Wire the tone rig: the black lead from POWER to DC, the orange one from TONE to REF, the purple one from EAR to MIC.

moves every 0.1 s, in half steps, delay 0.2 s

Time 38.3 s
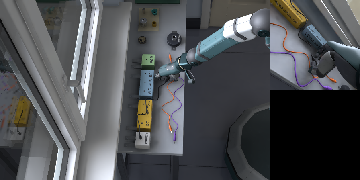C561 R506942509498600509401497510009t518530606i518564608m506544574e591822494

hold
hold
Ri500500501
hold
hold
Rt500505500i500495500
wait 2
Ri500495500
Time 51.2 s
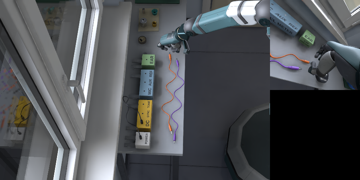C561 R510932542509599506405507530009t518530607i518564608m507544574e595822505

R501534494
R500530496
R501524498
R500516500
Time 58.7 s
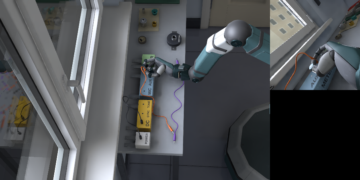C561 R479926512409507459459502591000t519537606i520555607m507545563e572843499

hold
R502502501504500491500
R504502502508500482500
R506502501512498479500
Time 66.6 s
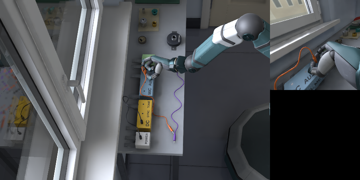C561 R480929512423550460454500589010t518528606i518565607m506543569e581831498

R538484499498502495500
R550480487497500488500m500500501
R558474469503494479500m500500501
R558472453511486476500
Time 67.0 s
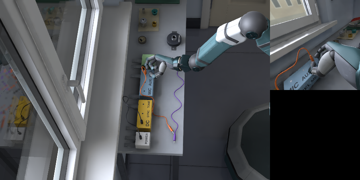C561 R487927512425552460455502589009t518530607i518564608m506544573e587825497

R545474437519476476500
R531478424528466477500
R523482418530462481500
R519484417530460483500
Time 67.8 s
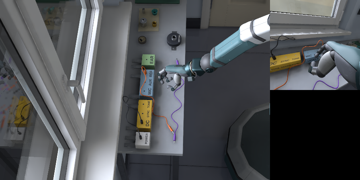C561 R504920485462584461422493562009t518530606i518564608m506543574e606813485

R503518420527458488500
R500522421526456490500
R500524421526458490500
R501524424524458491500
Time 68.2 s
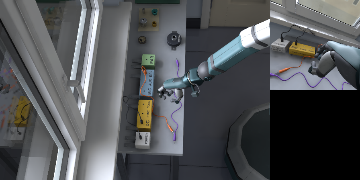C561 R506923469481594471406491532009t518530606i518564608m506543574e604814481

R501520433521462492500
R502518442518468493500
R501514454513474495500
R501510468510482498500
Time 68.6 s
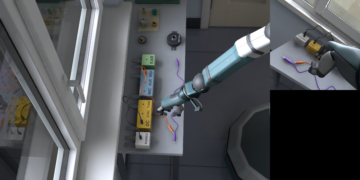C561 R506928457493598484400494505009t518530606i518564608m506543574e600816477

R502504481
R501502492500498500500
hold
R501500498
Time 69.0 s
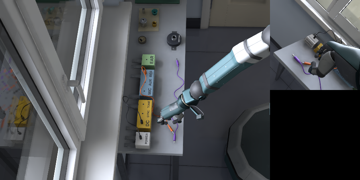C561 R507930450497600491401496490009t518530606i518564608m506543574e598817474

hold
hold
R500512500
R500526500
R500534500501498503500
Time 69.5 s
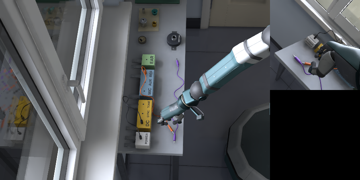C561 R507930449497600491401496490009t518530606i518564608m506543574e597818474

R500536500
R500534500499500502500
R500530500
R502522501
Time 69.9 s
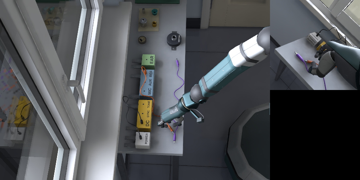C561 R507938449496600491401495489009t518530606i518564608m506543574e593821473

R502516501
R500510500
hold
hold
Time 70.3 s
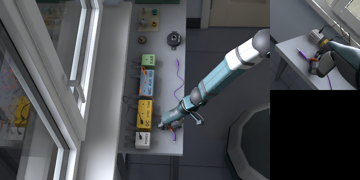C561 R507942449496599491401495490008t518530606i518564608m506543574e591822472

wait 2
Rt500504501i500495500
hold
Ri500495500
Rt500503501i501495500
Ri501495500
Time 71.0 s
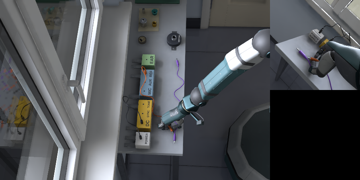C561 R507942449496600491401495490004t518532606i518560608m506543574e591822472

Rt500498501i501495500
Rt500498500i500499499
Rt501504498i501495497m500500499
Rt501510496i502490494m500500497
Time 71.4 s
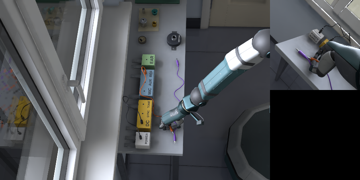C561 R507942449496599491401495490001t518534606i519556608m506543574e591822472

Rt501514494i502487492
Rt501513494m500500497
Rt501513494i500488493m500500497
Rm500500497
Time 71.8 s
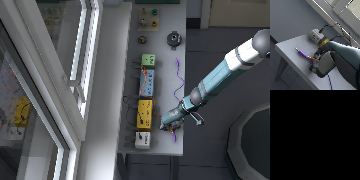C561 R507942449496599491401495490000t518535605i521554607m506544571e591822472

Rm500500497
Rt502513494m500500497
R500490500
R500468500m500500497
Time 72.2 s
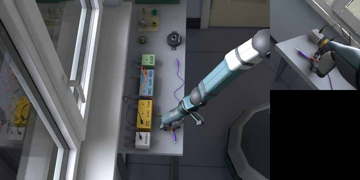C561 R507942449496599491401495490000t518536605i520554607m506544568e591822472

R498450504505494504500
R497444512510486511500
R495452517518480519500t502513493i502487492m500501498
R490462522524474524500
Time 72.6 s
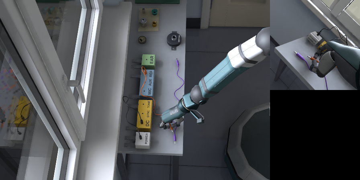C561 R507935450494600493401493486000t518536605i520554608m506544565e596818474

R487470525529472528500
R489474526531472529500
R490474526534472528500
R489476526536474527500
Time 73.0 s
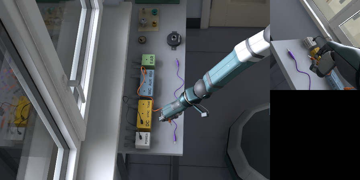C561 R504926455475596509409479465000t518536605i519554608m506545563e601816476

R484478526535476529500
R479482528537478530500
R472490529538480528500
R464496528540482529500
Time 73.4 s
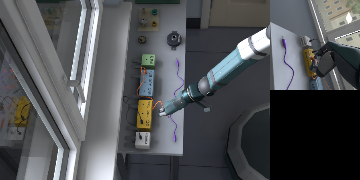C561 R500921461452584526423473442000t518536605i519554608m506545563e601815477

R459500528541484527500
R454502530542486528500
R452504529542488528500
R455506528541490527500
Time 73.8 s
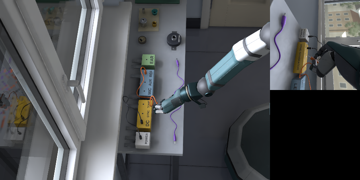C561 R491919468432561541437479425000t518536605i519554608m506545563e594820477

R456506524539492526500
R461508518534494522500
R468510512528496517500
R474508508522498514500
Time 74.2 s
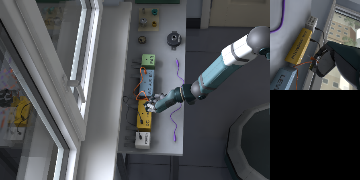C561 R480919473420533550445491417000t518536605i519554608m506545563e584827477

R483506503514498508500
R493504501t500513493i503486491
R500500500502500501500
hold
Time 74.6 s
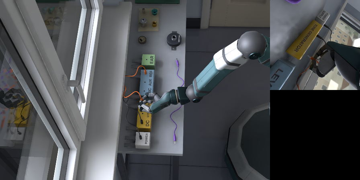C561 R475920475417519552447499415000t518536605i519554608m506545563e580831477

hold
hold
hold
R502504501
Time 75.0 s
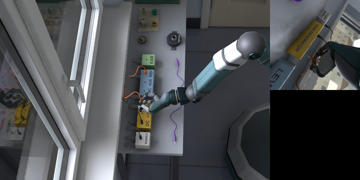C561 R475920475416518552447499415000t517536605i519554608m506545563e580831477

R505508502
R508510501
R508508501497500501500
R502508501
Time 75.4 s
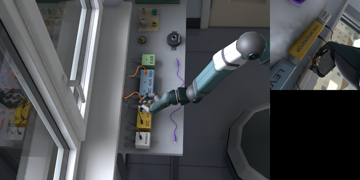C561 R476921475417518552447499415000t517536605i519554608m506545563e579832477

R497508501
R497506501
R497504501
R498504499
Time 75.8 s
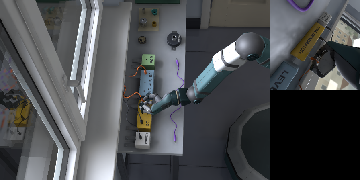C561 R476923475417519552447498415000t517536606i519554608m506545563e578833477

R500506500
R502506501
R504508502
hold
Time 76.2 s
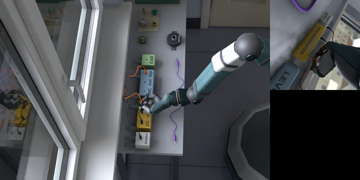C561 R476924475416519552447498415000t516536605i519554608m506545563e578834477

hold
hold
hold
hold
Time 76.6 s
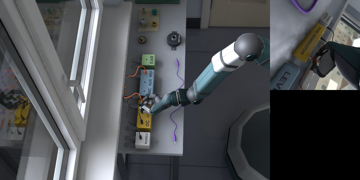C561 R476924475417519552447497415000t515537605i519554608m506545563e578834477

R500502500
R500496500
R499496497
hold
R499500497
R498504499
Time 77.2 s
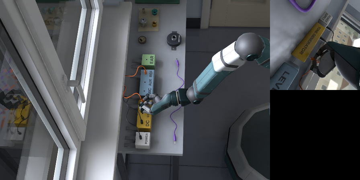C561 R476923475416519552447498415000t516536605i519554608m506545563e578833477

R498506499
R498506499
R500508500
R502510501
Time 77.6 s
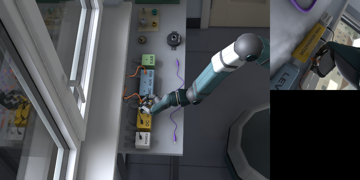C561 R476924475416519552447498415000t515536605i519554608m506545563e577834477

R504510502
hold
hold
hold
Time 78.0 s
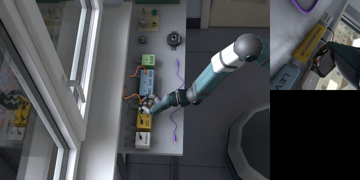C561 R476924475416518552447497415000t514537605i519554608m506545563e577834477

hold
R504508502
R505508502
R507508503
R507508503t505512494i503486490
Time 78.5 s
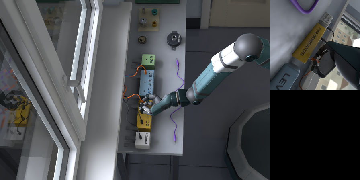C561 R476924475416518552447497415000t514537605i519554608m506545563e577834477

hold
hold
R504510502
hold
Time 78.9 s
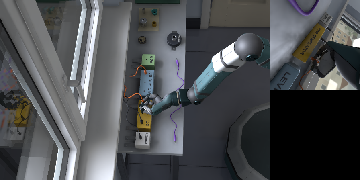C561 R477924475416518552447497415000t515536605i519554608m506545563e578834477

hold
hold
R500504500
R500496500
R500494500
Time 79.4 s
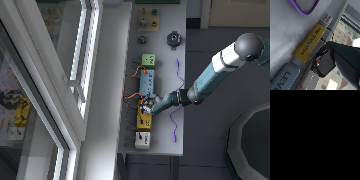C561 R477924475416518552447497415000t515536605i519554608m506545563e578833477

R500494500
R499496497
hold
hold
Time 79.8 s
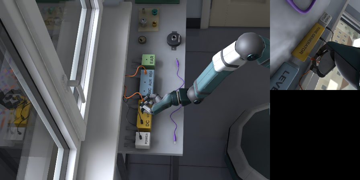C561 R477923475417519552447498415000t517536606i519554608m506545563e578833477

hold
hold
hold
hold
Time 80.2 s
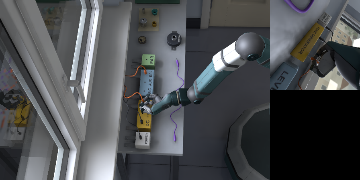C561 R477923475416519552447498415000t517536606i519554608m506545563e579833477

hold
hold
hold
hold
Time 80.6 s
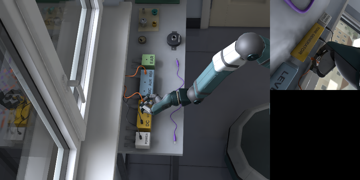C561 R477923475416519552447498415000t517536606i519554608m506545563e578833477

R497498501504500500500
R497500501506500501500
R497502501504500500500
R497504501
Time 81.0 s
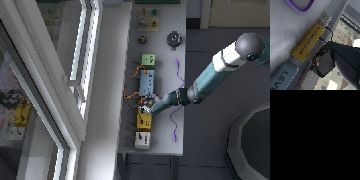C561 R476922475416518552447499415000t517536606i519553608m506545563e578833477

R497506501
R498506499
R498504499
R500506500
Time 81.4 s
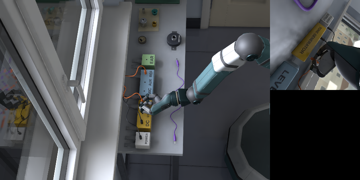C561 R476924475416517552447501415000t517536606i519553608m506545563e578833477

R502506501
R504506500
hold
hold
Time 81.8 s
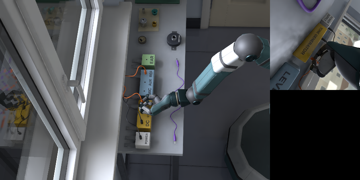C561 R476924475416517552447500415000t517536606i519553608m506545563e577834477

hold
hold
hold
R504504502494500493500
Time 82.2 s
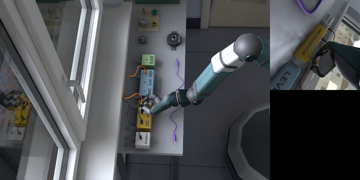C561 R476924475416517552448500415000t517536606i519553608m506545563e577834477

R504504500491502485500
R504506500489502484500
R502508501490502487500
R502510501492502488500
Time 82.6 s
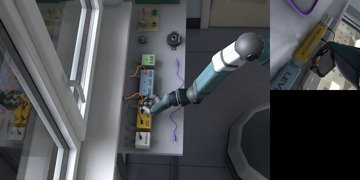C561 R477925475418524552447500415000t517536606i519553608m506545563e579832477

R502508501493502490500t502514492i503487491
hold
R503508499500500496500
hold
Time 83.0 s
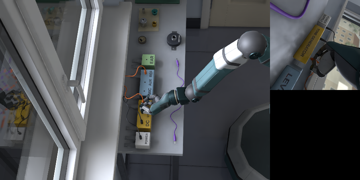C561 R477926475421533551445499416000t517536606i519554608m506545563e580831478

hold
hold
R504510502t503519488i504482486
R502512501t503520487i504481485
R502518501
